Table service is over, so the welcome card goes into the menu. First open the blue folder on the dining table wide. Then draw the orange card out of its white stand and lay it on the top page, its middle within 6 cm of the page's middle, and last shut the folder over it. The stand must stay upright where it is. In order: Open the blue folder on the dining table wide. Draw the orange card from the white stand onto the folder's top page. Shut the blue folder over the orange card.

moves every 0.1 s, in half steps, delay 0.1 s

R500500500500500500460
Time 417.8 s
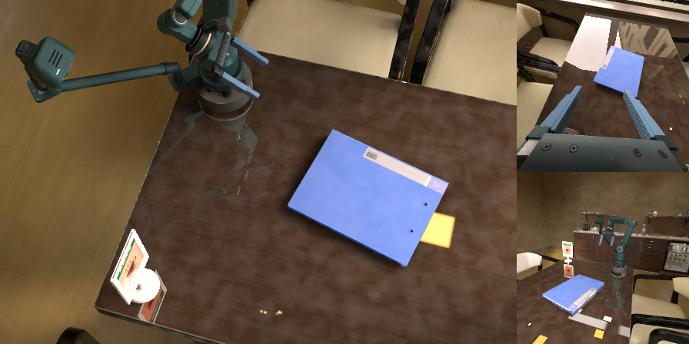C563 R485844476574565482478498402080

R501506496503502497460
R505514488510506491460
R508524479516512485500
R510532470524518481500
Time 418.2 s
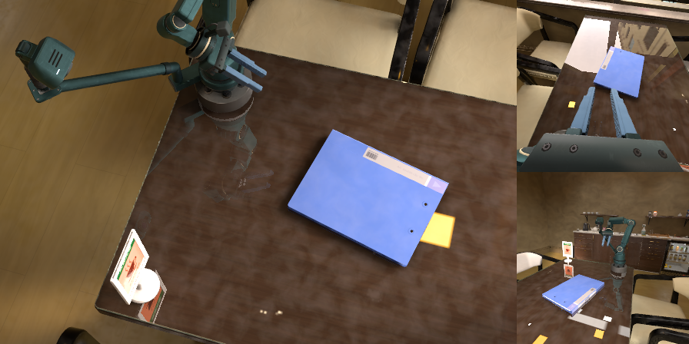C563 R485845475575563483477501403029

R513538465527522478500
R512542463529526477500
R514542463527528478500
R512542463527528480500
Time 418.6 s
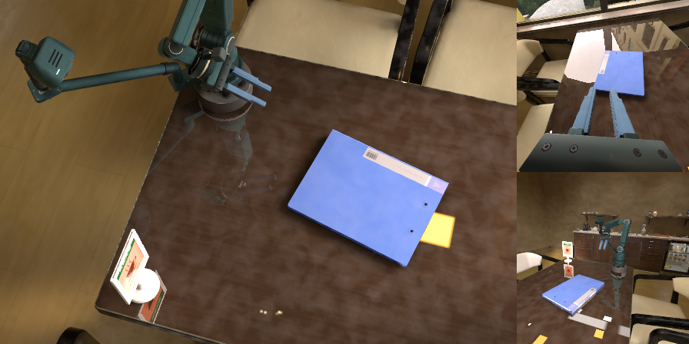C563 R487852469582555482465523409026

R512542463527528480500
R513542465528528482500
R513542465528530482500
R513542465529530483500
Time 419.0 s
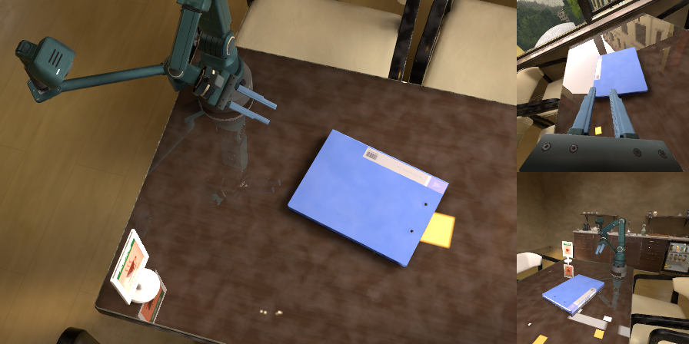C563 R490860462585547476454543422026

R511542466529532483500
R511542466529532485500
R511542466527532486500
R511542466528532488500
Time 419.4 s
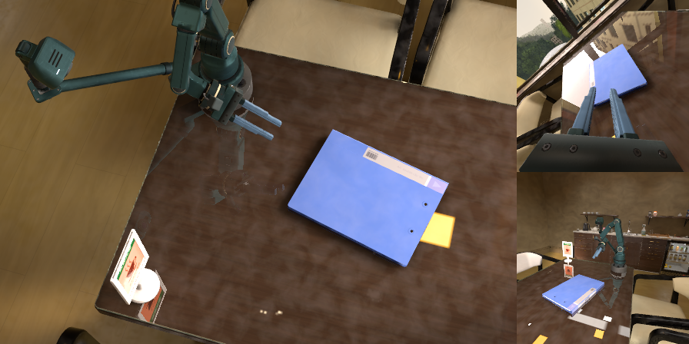C563 R492867456584544469447559439026

R511542466528532488500
R510542468530532487500
R510544468530532487500
R510544468528532490500
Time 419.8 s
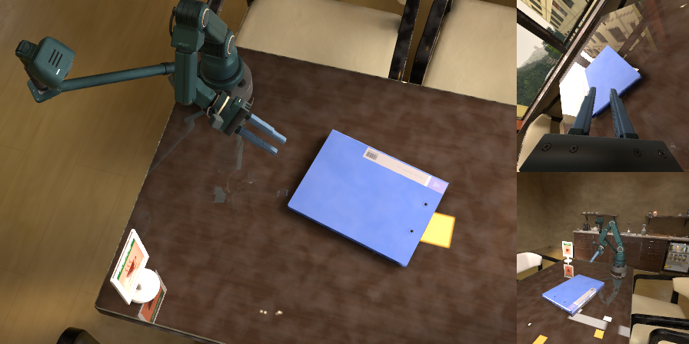C563 R494875450580543459443574465026

R509544466528532490500
R509544466528532490500
R509546466528534490500
R510546468526534490500
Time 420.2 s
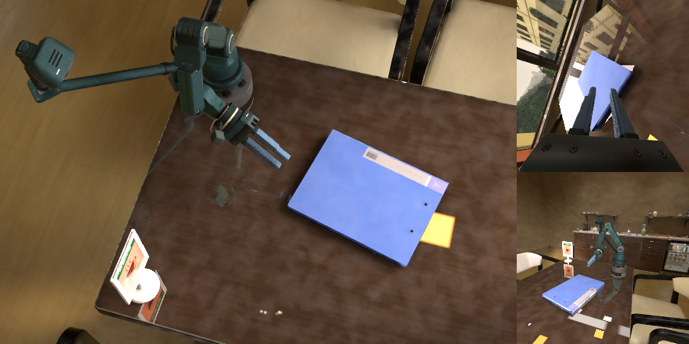C563 R496883443574546452444582491026

R510548468527536492500
R509550466527536492500
R508546469523532493500
R505538476517526493500
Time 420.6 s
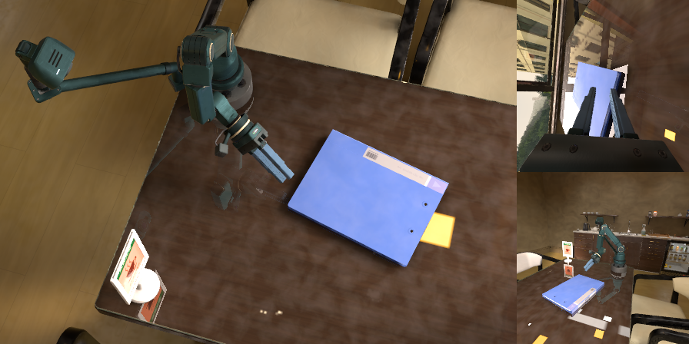C563 R498892437565551444449584518026

R502524485510516497500
R500512494506508498500
hold
hold
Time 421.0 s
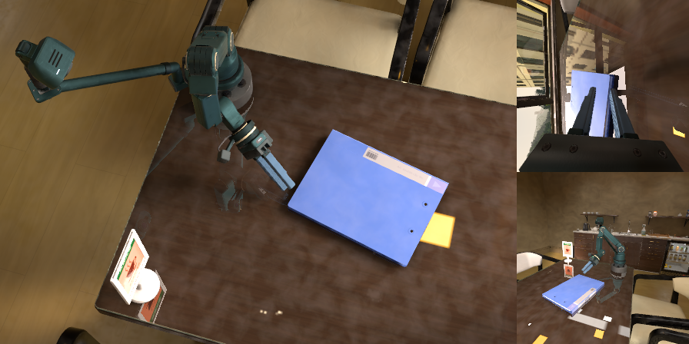C563 R499897435561554442453584528026

R501500498
R506508492
R511518487498502501500
R516522483
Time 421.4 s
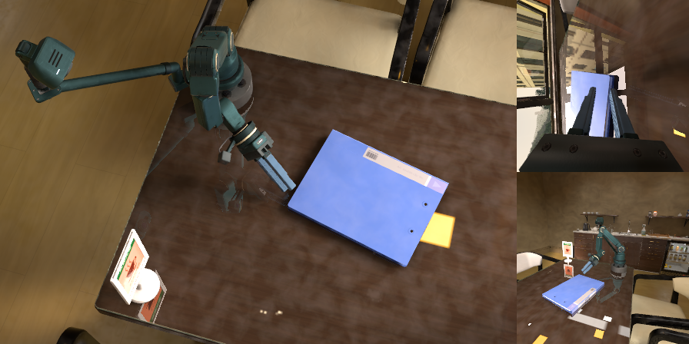C563 R499897434561554442453584528026

R518518482500502500500
R518510484
R515504487
R510502493
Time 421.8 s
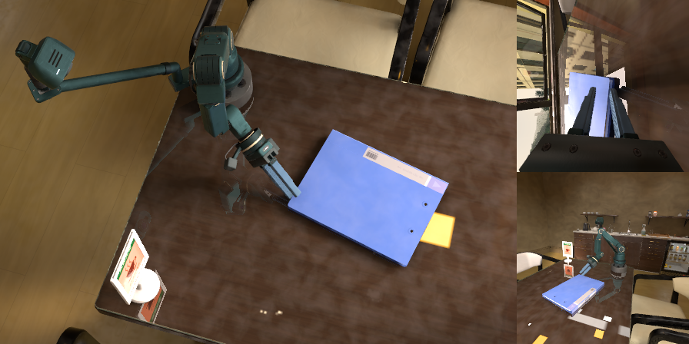C563 R503900431560553441453584528026

hold
hold
hold
R500492500496498499500
R501482502489494499500
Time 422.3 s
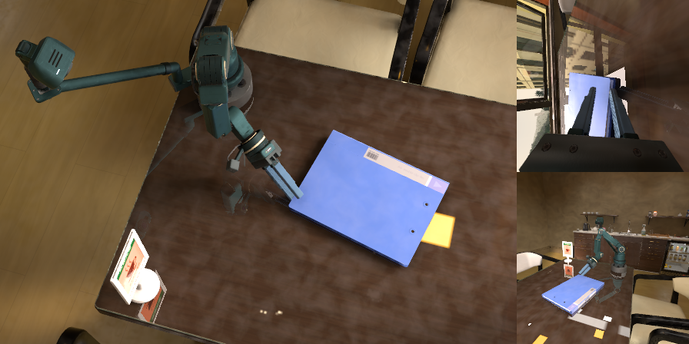C563 R504901430560554441453584528026

R501468504483490499500
R502458508477484498500
R505450511472480498500
R508444514466478499500
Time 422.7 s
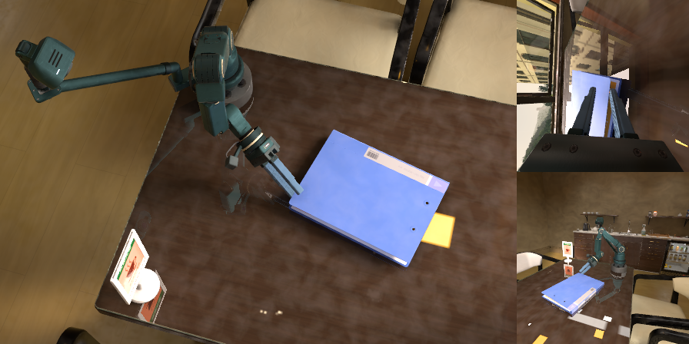C563 R504896431564548440453586518026

R511440518465478500500
R512440519463476500500
R513442523463476500500
R513446523465478502500
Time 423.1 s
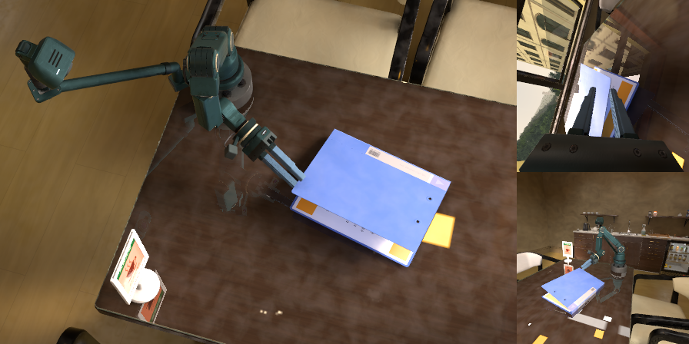C563 R505885434573535441452587492026

R509464518476484503500
R505482509488492501500
hold
hold
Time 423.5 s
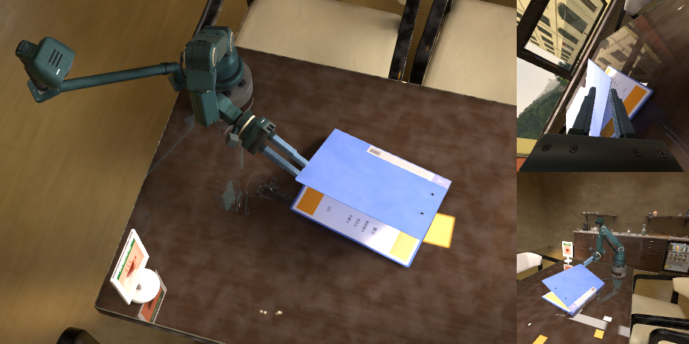C563 R507878437578526444453584473026

hold
R505490505494496500500
R510480512486490502500
R513466523476484503500
R515458531468480505500
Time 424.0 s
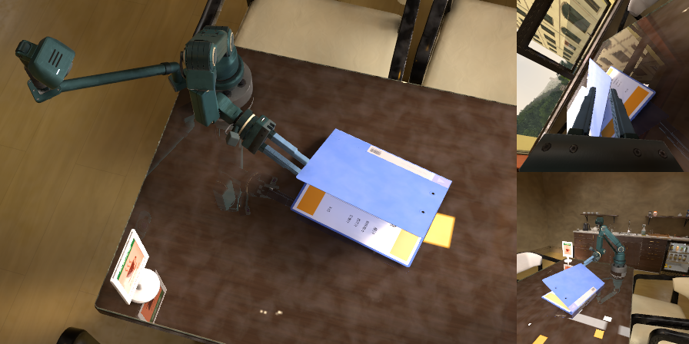C563 R508876438580524445453583469026

R519452536464478504500
R519452538462476505500
R522456541464476504500
R523458543463476502500
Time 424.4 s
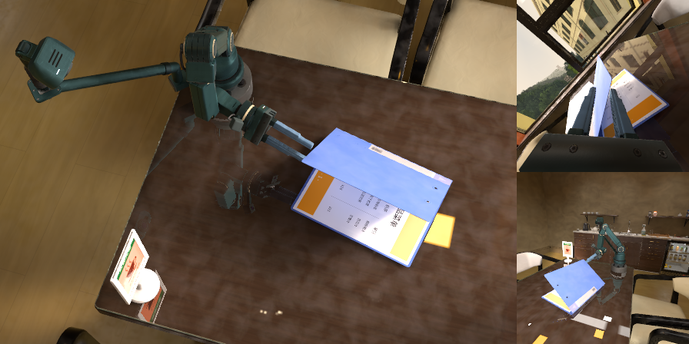C563 R511868444586516452457572446026

R523462545463476502500
R524464547463476502500
R526468549463474502500
R527470551463474502500
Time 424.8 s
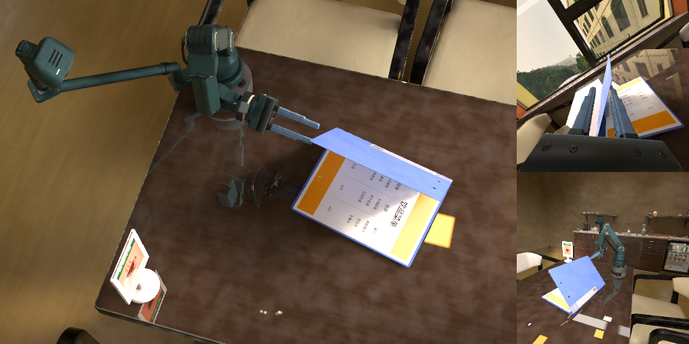C563 R515861452592507462465556425026

R527474551465474500500
R530478554465476500500
R532480553465476500500
R532482555464476498500
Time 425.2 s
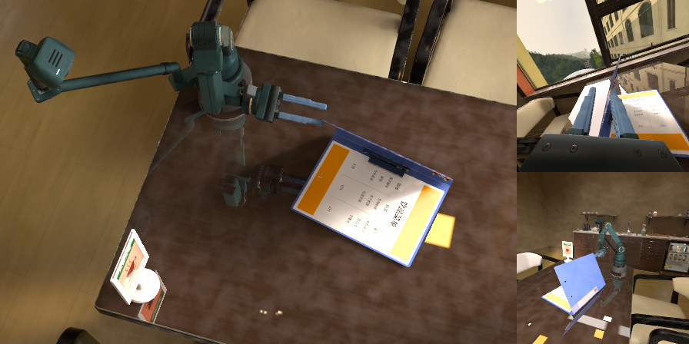C563 R519857461597502475476540411026

R533484557463476496500
R535488558463476496500
R539486557463478494500
R543484554462480492500
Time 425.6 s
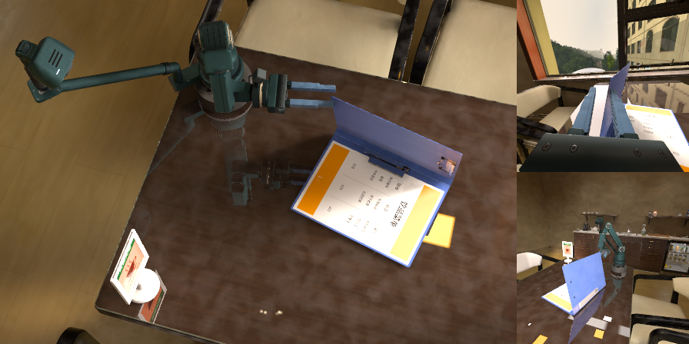C563 R526853472600496492492515402026

R546482551462484490500
R549484548459488489500
R549490557459488489500
R547500570460488491500
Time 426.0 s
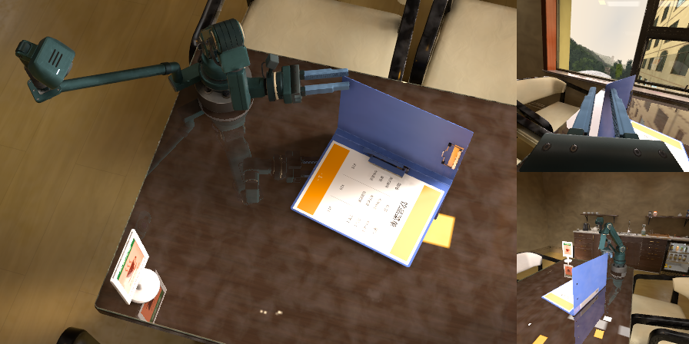C563 R535850482599490504503491400026

R544514581459486495500
R541526584460486497500
R541536584458488499500
R540542582457490502500
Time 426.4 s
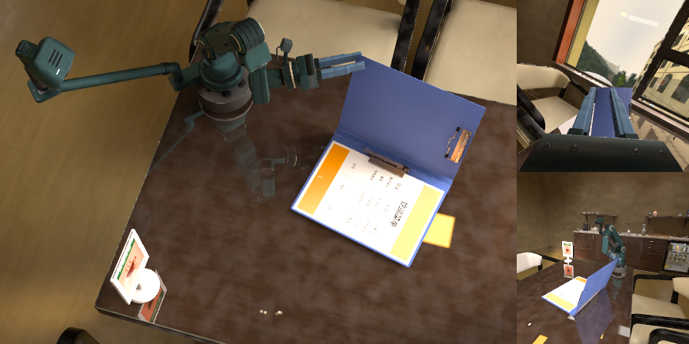C563 R543852495598487515510466407026

R537548577458492506500
R534556569457492510500
R533564563458492514500
R530568560459492516500
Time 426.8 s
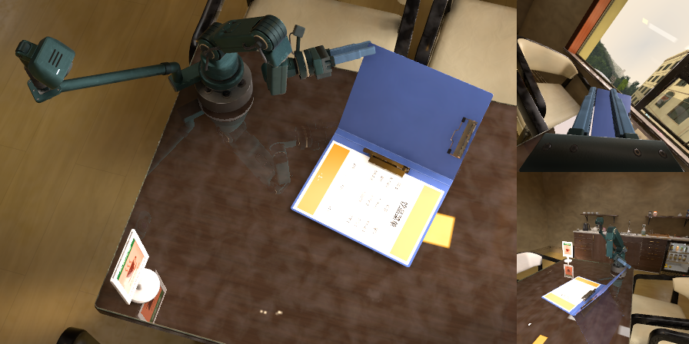C563 R549859508597493522515445418026

R528572554461492515500
R525576551461492517500
R523580543462492519500
R520582540463492523500
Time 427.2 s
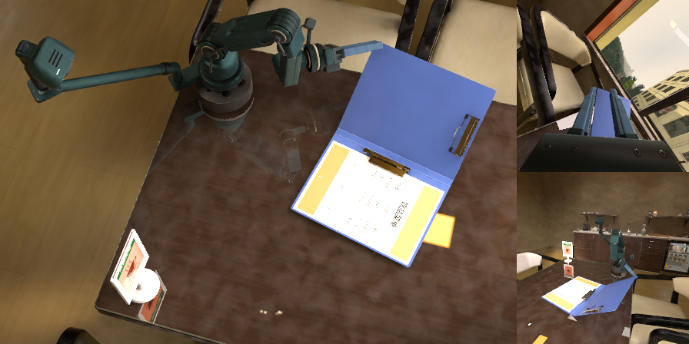C563 R555873520596510527526426437026

R516584533463492525500
R512584528465492524500
R507576519471492523500
R506564513477494521500
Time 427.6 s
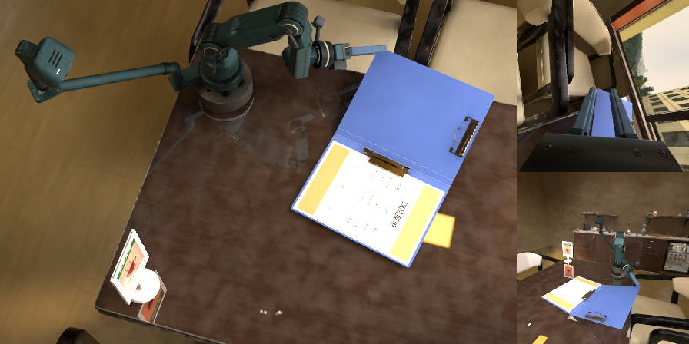C563 R559888527591530527539419457026

R504546507484496515500
R502530506489498512500
R501516502
hold
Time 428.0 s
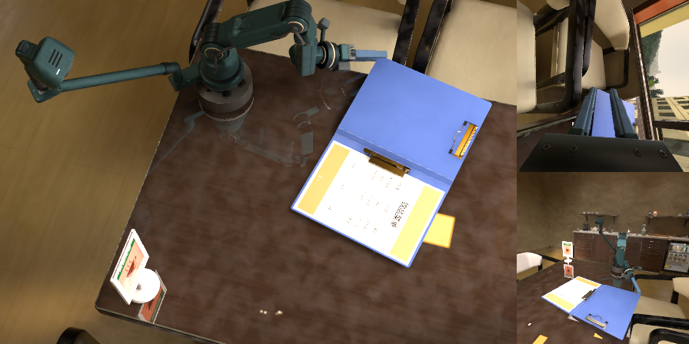C563 R560898528587543525549419468026

hold
hold
hold
hold
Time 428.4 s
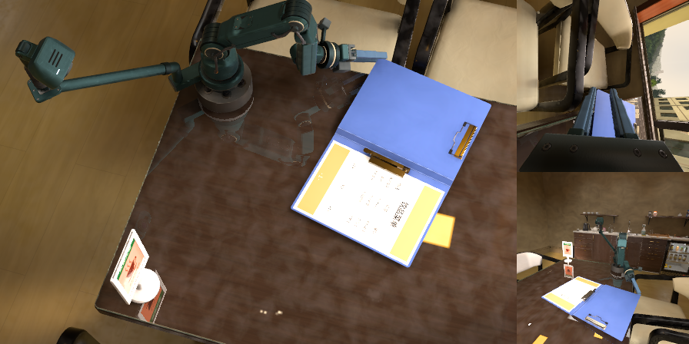C563 R559899529586544525550419469026

hold
hold
hold
R500512500497498503500
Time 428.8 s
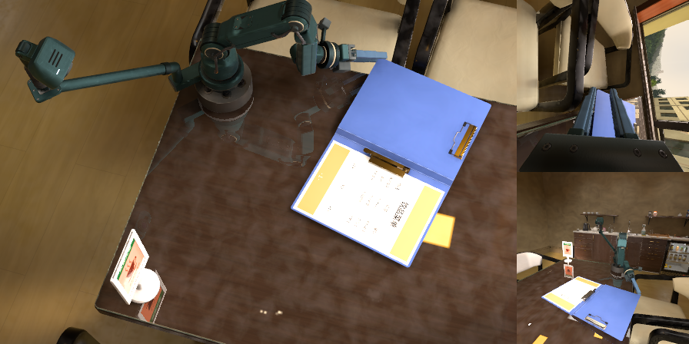C563 R559899529586544525550419469026

R500524500492498509500
R501530502491498511500
R501528502491498511500
R500526500492498509500
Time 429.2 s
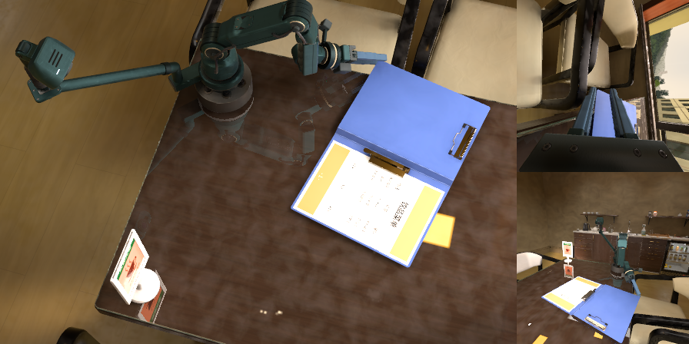C563 R560902529584548524554420473026

R498520501493498506500
R494510500495500505500
R489500497
R482490495
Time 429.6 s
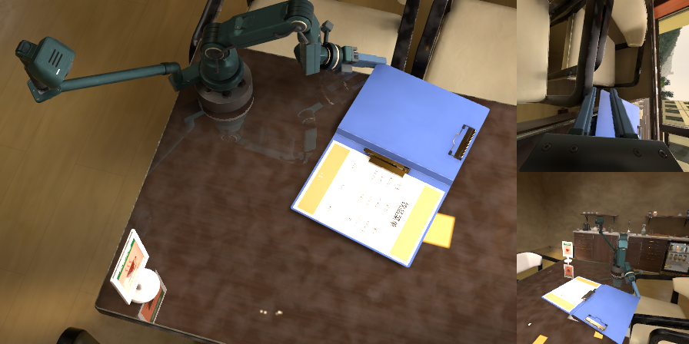C563 R559906529582553523557422477026

R479486493
hold
R493496498
hold
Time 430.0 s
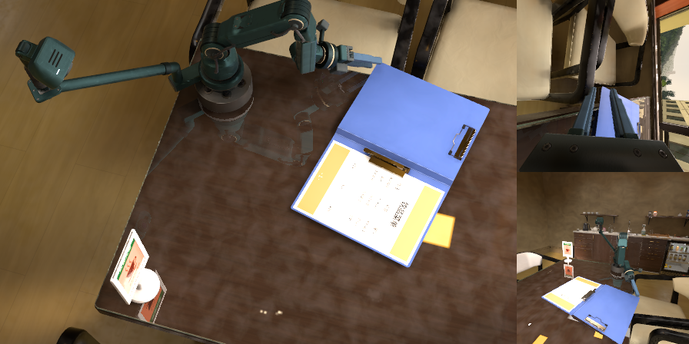C563 R556904528581554522558422477026

hold
hold
R491478498
R482454495
R474430482501502502500
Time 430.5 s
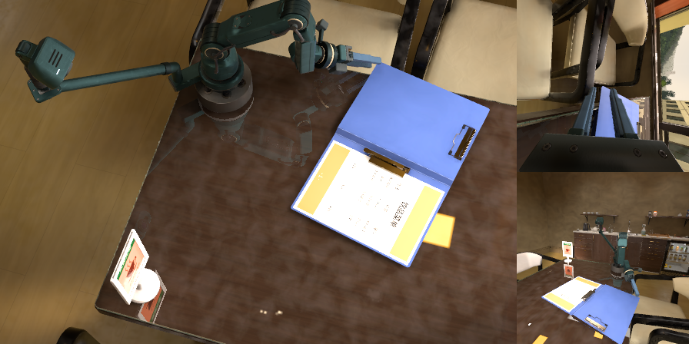C563 R556903528581554522558422477026

R471424465502508506500
R458442435500518515500
R447466409500526521500
R438482391498532523500
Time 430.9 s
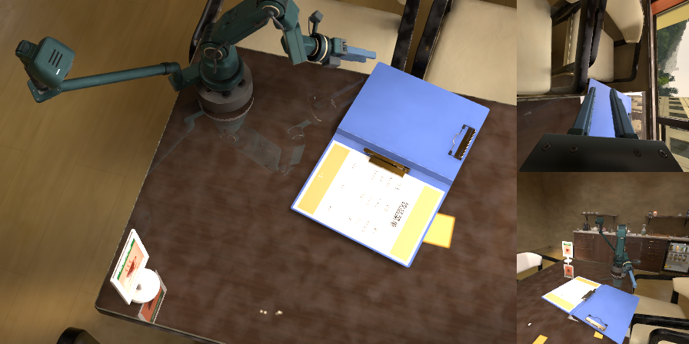C563 R551892523581555520559423475026

R436488385496536522500
R434490386493538521500
R433490388491540519500
R433490390490540517500
